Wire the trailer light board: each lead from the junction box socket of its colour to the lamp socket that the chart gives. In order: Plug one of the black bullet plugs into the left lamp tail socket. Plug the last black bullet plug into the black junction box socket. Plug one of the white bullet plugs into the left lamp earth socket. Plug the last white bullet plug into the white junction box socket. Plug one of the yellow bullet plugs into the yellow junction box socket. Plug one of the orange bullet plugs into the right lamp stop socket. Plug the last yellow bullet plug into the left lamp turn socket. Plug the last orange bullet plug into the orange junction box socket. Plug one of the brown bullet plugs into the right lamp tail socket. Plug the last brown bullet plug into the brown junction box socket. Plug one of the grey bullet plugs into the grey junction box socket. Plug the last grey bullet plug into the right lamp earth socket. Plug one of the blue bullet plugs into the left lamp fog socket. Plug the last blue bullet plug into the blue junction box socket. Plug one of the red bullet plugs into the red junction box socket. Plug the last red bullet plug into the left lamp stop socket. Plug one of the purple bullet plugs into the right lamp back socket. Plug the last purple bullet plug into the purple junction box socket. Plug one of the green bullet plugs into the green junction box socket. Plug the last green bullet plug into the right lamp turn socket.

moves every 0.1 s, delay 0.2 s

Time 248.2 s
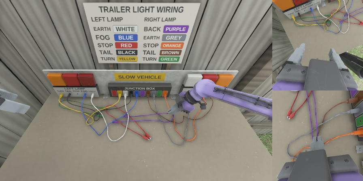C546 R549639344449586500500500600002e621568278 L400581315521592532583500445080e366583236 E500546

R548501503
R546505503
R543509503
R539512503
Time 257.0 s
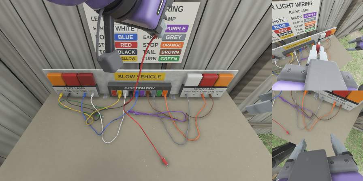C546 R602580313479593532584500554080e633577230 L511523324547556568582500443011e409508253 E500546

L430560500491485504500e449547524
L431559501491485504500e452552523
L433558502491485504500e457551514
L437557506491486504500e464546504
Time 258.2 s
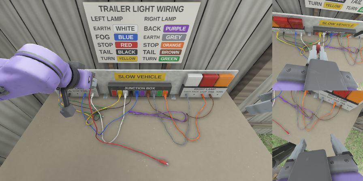C546 R602580313479593532584500554080e634577230 L459576336509575565599500486011e378542264 E500546

L510585533492496501500
L511582536493496500500
L512579538493497500500e531519547
L512573539493497500500e531523544
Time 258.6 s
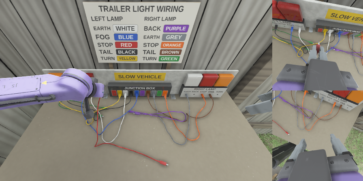C546 R602580313479593532584500554080e634577230 L460603347504581559600501493011e384544277 E500546

L511566539494497500500
L509556538496498499500
L507546535497499499500
L504532528
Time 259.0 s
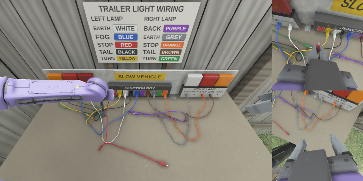C546 R602580313479593532584500554080e634577230 L463626359501585553600501498011e395550291 E500546

L502521519
L501511510
hold
L500502501500500500500
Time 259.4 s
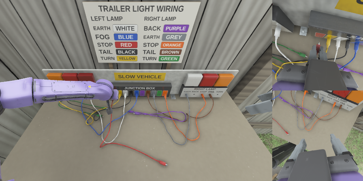C546 R602580313479593532584500554080e634577230 L465638370501586551600500499011e402556298 E500546

hold
hold
L500500500
hold
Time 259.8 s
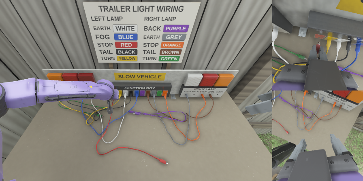C546 R602580313479593532584500554080e634577230 L465640371501586551600500499011e403557299 E500546

hold
hold
hold
L500500505
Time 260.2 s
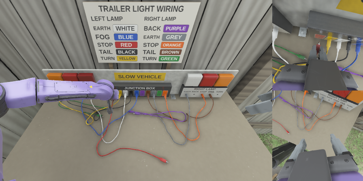C546 R602580313479593532584500554080e634577230 L465640371501586551600500499011e403557299 E500546

L500501509
L500501512
L500501513
L499500515e504507504
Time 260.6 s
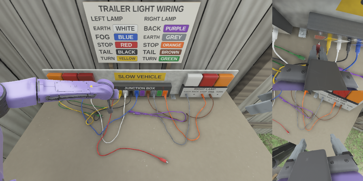C546 R602580313479593532584500554080e634577230 L465640372501586551600500499011e403557299 E500546

L499500516502500500500
L499499521
L499500526505500500500
L500501521
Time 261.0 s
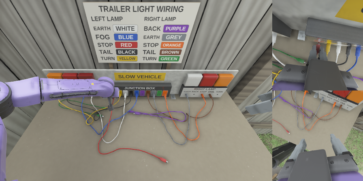C546 R602580314479592532584500554080e634577231 L465640376501587549600500498011e405558301 E500546

L500501516
L499501509502499500500
L499501502500499500500
L499501501
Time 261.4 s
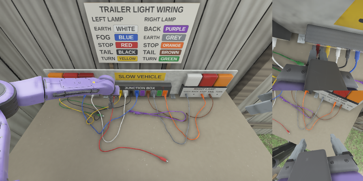C546 R602580314479592532584500554080e634577232 L465640380501586550600500498012e406559303 E500546

hold
L500501501
hold
hold
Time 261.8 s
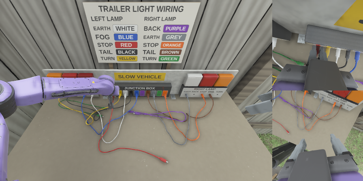C546 R602580313479593532584500554080e634577230 L465640378500587550600500499011e406558301 E500546

L500501501500500500512
hold
hold
hold
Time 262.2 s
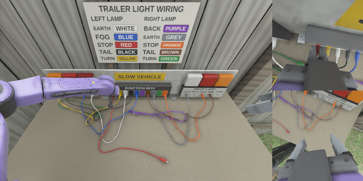C546 R602580313479593532584500554080e634577230 L465640378500586550600500499024e406558301 E500546

L500499500
L500493496
L501485490500501500500
L506476479500506500500e486489489
L514473467500512500500
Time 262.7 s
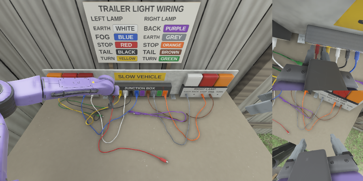C546 R602580313479593532584500554080e634577230 L465639377500587550600500499023e406558301 E500546

L528479454500524500500
L540489445500534500503
L550497438500542500500e485503491
L554501435500546500500e490506495
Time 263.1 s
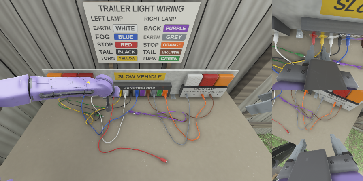C546 R602580313479593532584500554080e634577230 L470631367508586550599500483023e401554297 E500546

L556502433500548500500e494508499
L555503432500548500500e501507503
L555503431500548500500e507507507
L554503430500548500504e512507510
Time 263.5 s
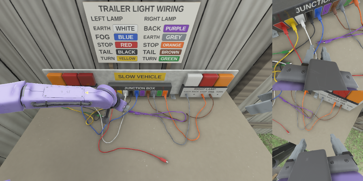C546 R602580313479593532584500554080e634577230 L487632346531586540578501438026e397555295 E500546

L554504429499549500500e518508514
L553505429499549500500e525511518
L552508430499548500500e532515521
L551511430500548499500e537518522
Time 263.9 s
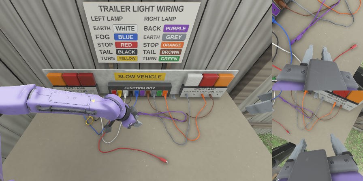C546 R602580313479593532584500554080e634577230 L504632324546587519536501407030e400557298 E500546

L549514432500546499500e543521522
L545514437500543499500e546522520
L536512449499535500500e542521516
L525509463499525500500e531518511
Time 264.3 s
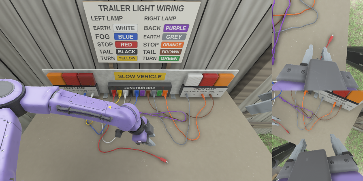C546 R602580313479593532584500554080e634577230 L520636302549587493484501401030e412561304 E500546

L514505478499514499500e517512506
hold
L502500497500502499500
hold
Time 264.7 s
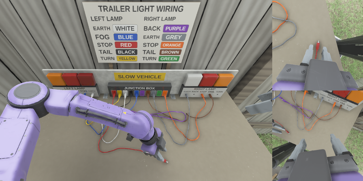C546 R602581313479593532584500554080e634578230 L528639290545587479458500409030e423568309 E500546

hold
L500500500
L500503500
L500509499
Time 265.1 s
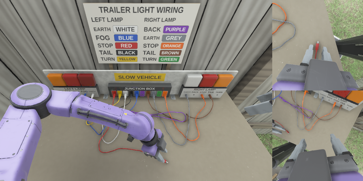C546 R602581313479593532584500554080e634578230 L529640290545587479457501410030e424569309 E500546

L502518499500501500500
L504528498
L504531497
L503527497e507518501
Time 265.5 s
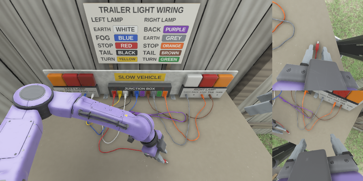C546 R602581313479593532584500554080e634578230 L529643290545586479457501410030e424570309 E500546

L502518498
hold
L500504500500500500470
hold
